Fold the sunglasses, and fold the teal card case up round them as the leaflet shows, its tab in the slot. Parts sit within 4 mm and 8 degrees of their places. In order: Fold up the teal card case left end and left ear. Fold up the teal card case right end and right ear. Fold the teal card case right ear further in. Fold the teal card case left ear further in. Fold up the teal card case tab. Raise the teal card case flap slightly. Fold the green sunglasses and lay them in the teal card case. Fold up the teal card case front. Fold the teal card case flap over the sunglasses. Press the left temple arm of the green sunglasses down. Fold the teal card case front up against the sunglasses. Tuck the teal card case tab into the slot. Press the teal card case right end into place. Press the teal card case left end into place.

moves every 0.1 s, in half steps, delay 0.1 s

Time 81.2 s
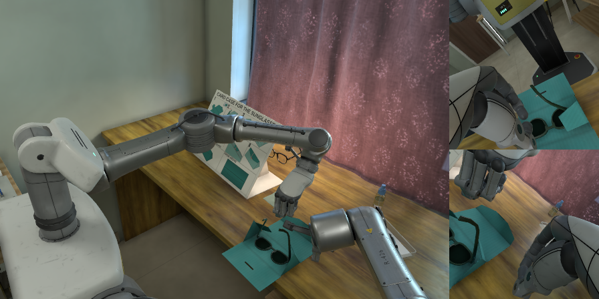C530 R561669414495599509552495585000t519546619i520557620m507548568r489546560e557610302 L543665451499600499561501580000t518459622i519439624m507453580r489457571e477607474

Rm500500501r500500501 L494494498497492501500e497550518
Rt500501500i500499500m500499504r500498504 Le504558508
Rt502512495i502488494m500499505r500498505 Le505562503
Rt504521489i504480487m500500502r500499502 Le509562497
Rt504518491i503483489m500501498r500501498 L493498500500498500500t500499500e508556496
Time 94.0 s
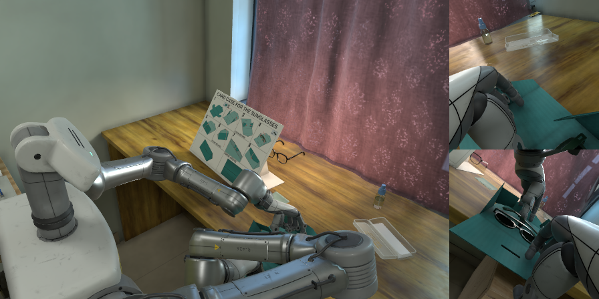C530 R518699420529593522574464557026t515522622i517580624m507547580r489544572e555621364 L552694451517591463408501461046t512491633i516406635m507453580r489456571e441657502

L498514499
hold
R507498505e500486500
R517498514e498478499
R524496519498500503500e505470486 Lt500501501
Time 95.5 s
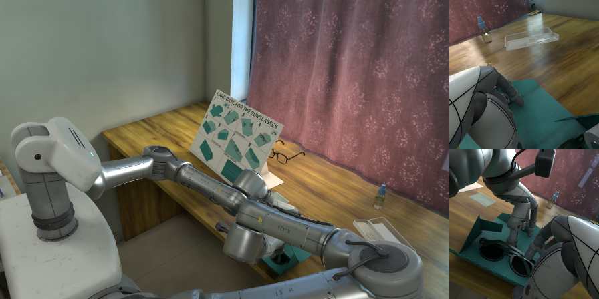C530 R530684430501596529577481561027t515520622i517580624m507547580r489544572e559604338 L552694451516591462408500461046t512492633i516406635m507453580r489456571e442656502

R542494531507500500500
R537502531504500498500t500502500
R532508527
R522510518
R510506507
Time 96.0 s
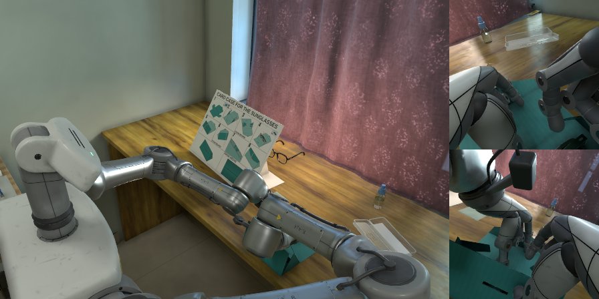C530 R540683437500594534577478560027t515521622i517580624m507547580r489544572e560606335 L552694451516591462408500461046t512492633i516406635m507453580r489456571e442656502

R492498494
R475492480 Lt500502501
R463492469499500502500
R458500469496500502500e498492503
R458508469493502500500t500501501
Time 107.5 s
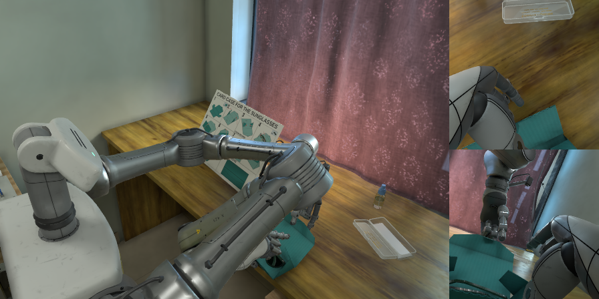C530 R531676424555571544572433517073t509490633i516611635m507547580r489544572e533590389 L559676450463571440437433460046t512492633i516406634m507453580r489457571e472630482

L503502495
hold
hold
hold
R481500489502504501500t500502501i500499500e462488534 L499490504
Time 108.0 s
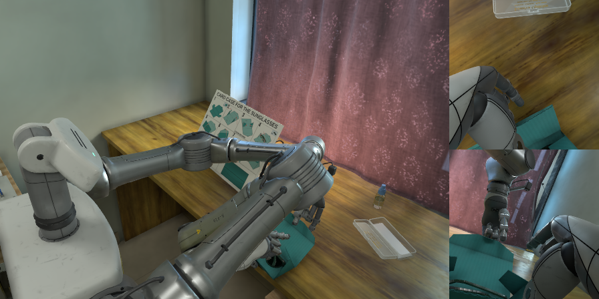C530 R531676424555571544572433517073t509490633i516611635m507547580r489544572e533590389 L560677449456566439440428465046t512492633i516406634m507453580r489457571e476629477

R463498479503510499500t501504501i500498501e423484566 L503482509
R460488480501510498500t500505501e429482553 L502478511
R469482486498508499500t500512503i500493502m500500498r500500498e451478529 L503480509
R483472493t500499500i500499500m500501500r500500499e459460510 L506480509
R493464500t500500499i500498499e457444499 L506480509500500500500
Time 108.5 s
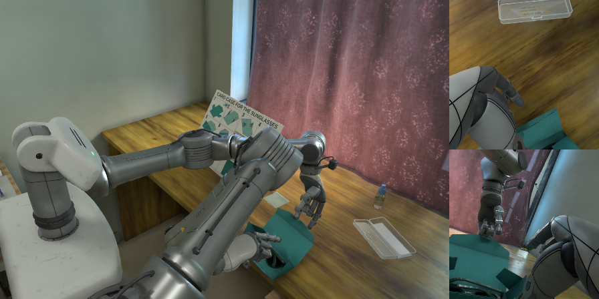C530 R524674420558570542573433512064t510496635i516606636m507547580r489544571e519586399 L561673452456566439440428465046t512492633i516406634m507453580r489457571e478626475

R496460502i500500499m500500501r500500501e454438493 L505480511
R498464503t501502499i500497499e455438491 L503480509
R505476511491498506500t501503500i500496500e460436480
R509492518482494512500t501504500i500495500e473436469 L498494499
R511502522475490515500t501504500i500496500e491446460
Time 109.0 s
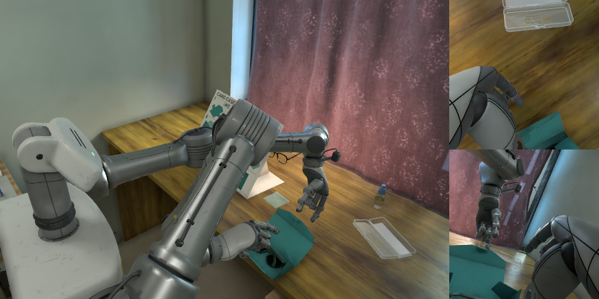C530 R524666422556572540574434514060t510498634i517601635m507547580r489544571e507570398 L563669454456566439440428465046t512492633i516406634m507453580r489457571e480623472

R513508524475488515500t501504500i500495500
R515510525474488516500t501504500i500496499
R513510526474490516500t501504500i500496498
R513510526476490517500t501504500i500496497
R513510526476488517500t501504498i500496496
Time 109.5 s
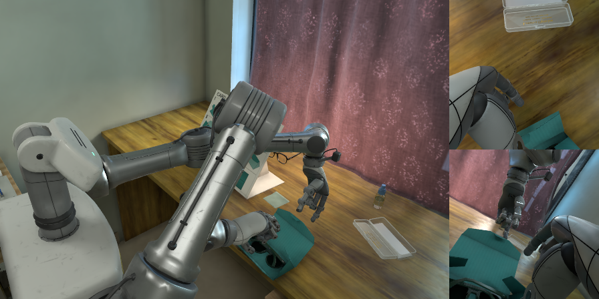C530 R527669428542587526580451535049t511505634i517593634m507547580r489544571e508559387 L563669454456566439440428465046t512492633i516406634m507453580r489457571e480623472

R515510527474488516500t501504497i499497496
R515510527475488515500t501505495i499497496
R513510526477488516500t501505495i499497496
R513512526476490517500t501505495i500496496
R515512527476490517500t501504495i500496496
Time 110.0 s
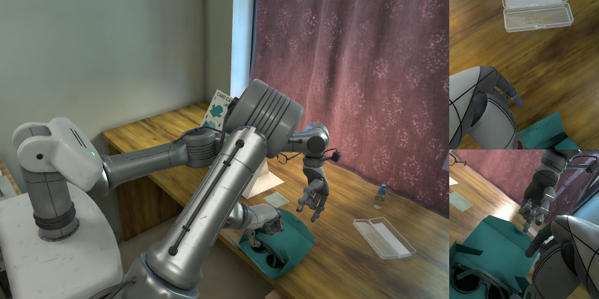C530 R531673435526596508581473552038t513513629i516587628m507547580r489544571e513555379 L563669454456566439440428465046t512492633i516406634m507453580r489457571e480623472

R515512527477488516500t501504496i501496497
R512514525477488516500t501503497i501497499e534526497
R510516521479490512500i501496499e537532499
R508516513487494508500t500502499i500496500e533530501
R502516504t501504500i500496500e525526503
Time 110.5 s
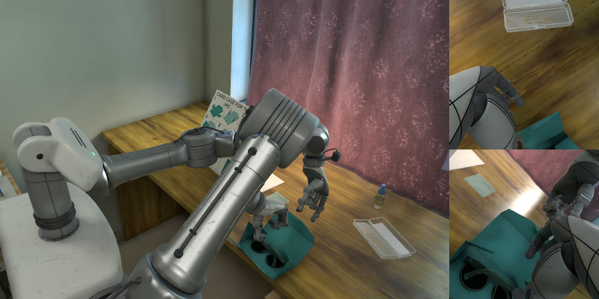C530 R534677441512599488578498563029t514518623i517580624m507547580r489544571e519560378 L563669454456566439440428465046t512492633i516406634m507453580r489457571e480623472

R498516499i500496500e518522505
R498518499t501505500i501496500e510518510
R499518497t501507500i500496500
R499518497t501504500i501496500
R499520497t501505500i501496500
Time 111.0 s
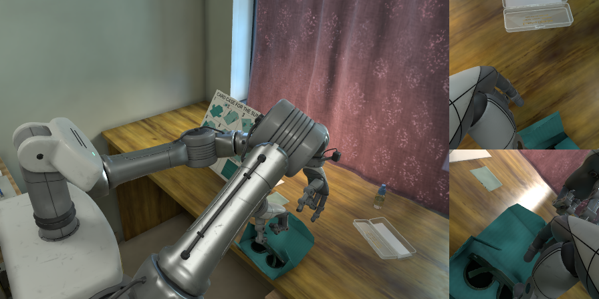C530 R535682442511599487577500564019t515525622i517574623m507547580r489544571e523564379 L563669454456566439440428465046t512492633i516406634m507453580r489457571e480623472

R499518497t500502500i500499500
R498510499t501507498i501494498m500500498r500500498
R498502499t500501500i500499500m499500500r500499500
Rt500502500i500498500r500500501
Rt500500501i499502501m500500501r500500501
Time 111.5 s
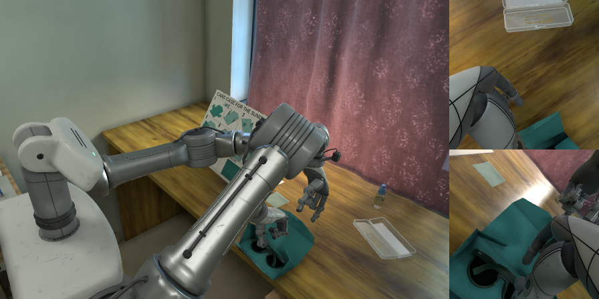C530 R535686442511599487577500564010t517532622i519569623m506547580r489543571e523566381 L563669454456566439440428465046t512492633i516406634m507453580r489457571e480623472

hold
hold
hold
R501498498
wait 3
R496522499
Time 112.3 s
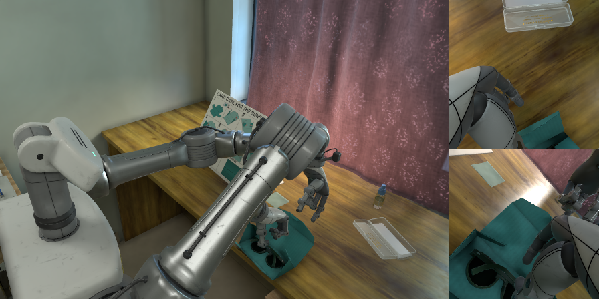C530 R535686442511599487577500564010t517532622i518570624m507547580r489543572e524566381 L563669454456566439440428465046t512492633i516406634m507453580r489457571e480623472

R494542498
R496544499500502500500
R497532498
R497522498
R497516498
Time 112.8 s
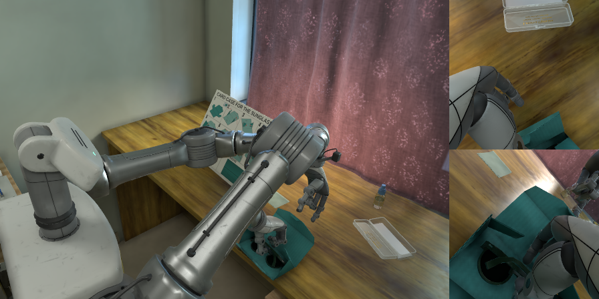C530 R535695442510599486578500563010t517532622i518570624m507547580r489543571e525572385 L563669454456566439440428465046t512492633i516406634m507453580r489457571e480623472

R498508499
hold
hold
Rt500502500i500498500
Rt501505500i501495500
Rt501505500
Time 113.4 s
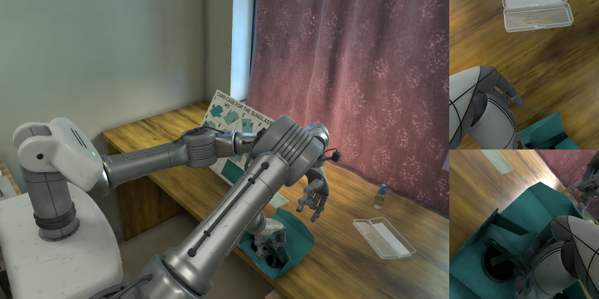C530 R535697442511599487578500563009t517533622i518569624m507547580r489543571e525574387 L563669454456566439440428465046t512492633i516406634m507453580r489457571e480623472

Rt501505500i501495500
Rt501505500i500495500
Rt501505500i500495500
Rt501505500i500495500
Rt501505500i501495500
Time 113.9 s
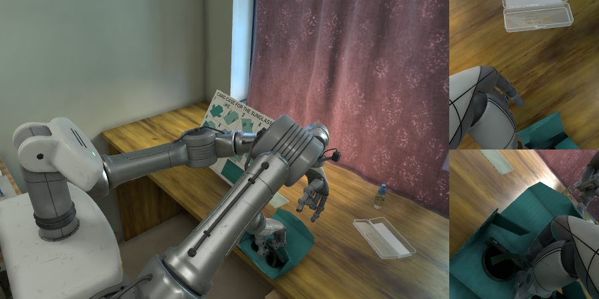C530 R535697442511599487578500563000t518541623i519562624m507547580r489543571e525574387 L563669454456566439440428465046t512492633i516406634m507453580r489457571e480623472

Rt500502499i500498499
Rt500504498i501496497m500500497r500500497
hold
Rt501505498i501495498m500500496r500500497
Rm500500497r500500497
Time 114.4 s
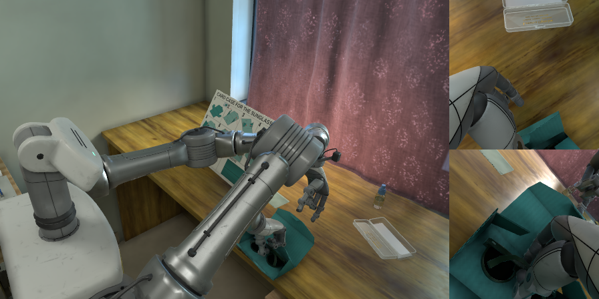C530 R535697442511599487578500563000t518542622i519560624m507547577r489543569e525574387 L563669454456566439440428465046t512492633i516406634m507453580r489457571e480623472

Rm500500497r500500497
Rm500500497r500501497
hold
R498494499
R498488499
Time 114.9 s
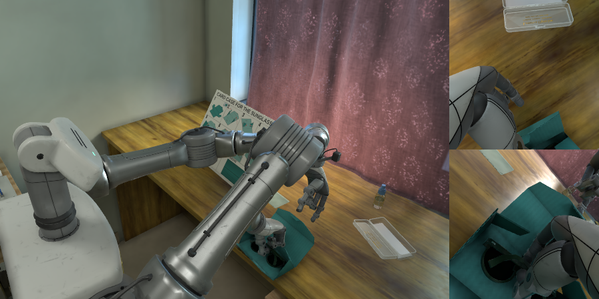C530 R535697442511599487578500563000t518543622i519560624m507547573r489544565e525574387 L563669454456566439440428465046t512492633i516406634m507453580r489457571e480623472

R497490498500502500500
R496494495500504500500
R499498494500504500500
R499500494500504500500
R498504496
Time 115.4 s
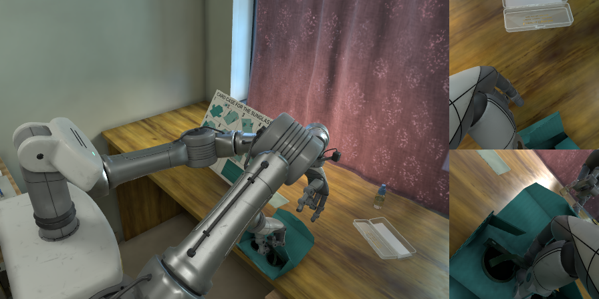C530 R535695441510599486579500561000t518543622i519560624m507547573r489544565e525573386 L563669454456566439440428465046t512492633i516406634m507453580r489457571e480623472

R498508499t500503499i500497498m500501499r500501499
Rt500501500i500499500m500500499r500500499
Rt500499500i500501500m500499500r500499500
Rm500499501r500499501
Rt500499500i500501500
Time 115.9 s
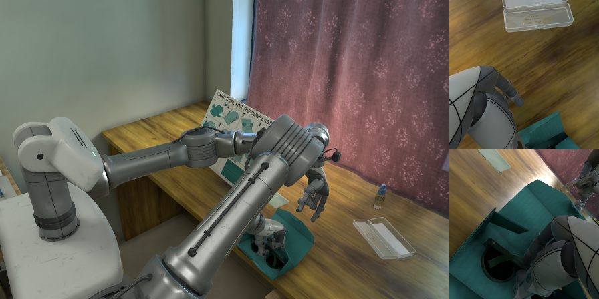C530 R535697441510599486580500560000t518541622i519561624m507547572r489544564e525574387 L563669454456566439440428465046t512492633i516406634m507453580r489457571e480623472

Rt500499500
Rt500497500i500503500
Rt500496500i500504500
Ri500503500m500500502r500500502
Rm500500504r500500504
R498496499t500498500m500500505r500500505
R498480499t499495500i499503500m500501505
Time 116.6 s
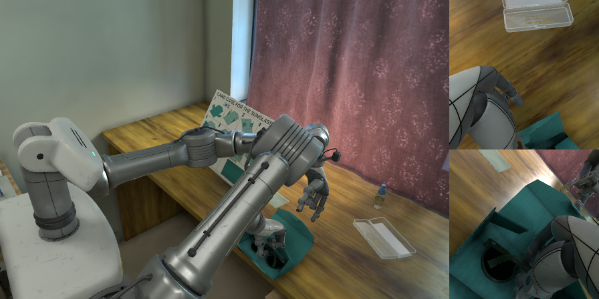C530 R535697441510599486580500560003t517537622i519566624m507546575r489544567e525574387 L563669454456566439440428465046t512492633i516406634m507453580r489457571e480623472

R498460499t500498500i499501500r500500502e493474485
R497448498t499497500i499503500
R497448498t499495500i499505499r500500501
R498466499
hold
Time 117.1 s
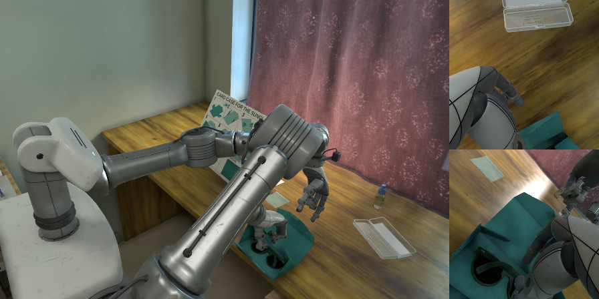C530 R534687441510599486580500560010t517532622i518570624m507547580r489544571e523567382 L563669454456566439440428465046t512492633i516406634m507453580r489457571e480623472

R500498500
hold
R498494499t500498500i500502500
R497478498t500497500
R497460498t500498500
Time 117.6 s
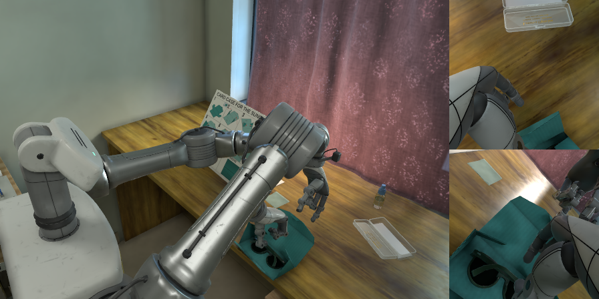C530 R535685441510599486580500560015t516529622i518573623m507547580r489544571e523566381 L563669454456566439440428465046t512492633i516406634m507453580r489457571e480623472

R496452495t499496500i499504500
R496456492501500498500t500499500i500502500
R494468488509504494500t499496500i499504500
R491478484517508490500t500498500i500501500e474478502
R488486479519508486500t499495500i499504500 L496498499
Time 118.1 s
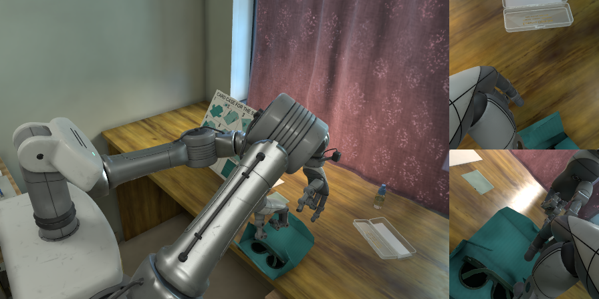C530 R534675439512599489580497560021t515525622i517577623m507547580r489544571e521559375 L563669454456566439440428465046t512492633i516406634m507453580r489457571e480623472

R486488478519508486500t500499500i500501500
R486488478519508486500t499496500i499504500
R487490476519508486500t500499500i500501500
R485490475520508485500t499496502i500504502
R484490477520508485500t500498500i500501500
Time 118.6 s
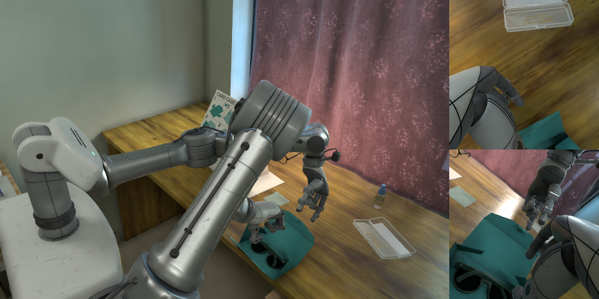C530 R531672435523597506583477551028t515520622i516582623m507547580r489544571e515555377 L563669454456566439440428465046t512492633i516406634m507453580r489457571e480623472

R484490477519508486500t499496503i500504503
R485490475519508486500i500502502
R487490476519508486500t499495504i500505505
R486492478519508486500t500498502i500501501 L497500498
R486492478519508486500t499496503i500503503e481522538 L496504495498500503500
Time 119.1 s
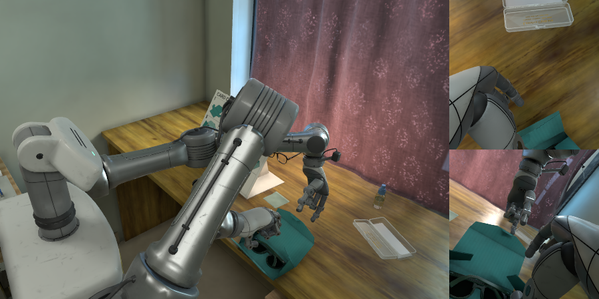C530 R528669429536591521582458539036t513515626i516587628m507547580r489544571e511556382 L563669454456566439440428465046t512492633i516406634m507453580r489457571e480623472

R487492476520508485500i500501501e480524540 L493510493495500507500
R487492476520508485500t499497503i500504504 L492514490495500507500
R486492478519508486500t500499502i500501501 L491514489495500507500
R486494478519510486500t499498503i500503503 L491514489495500507500
R489496480519508486500t500499501i500501501 L490514490497500508500
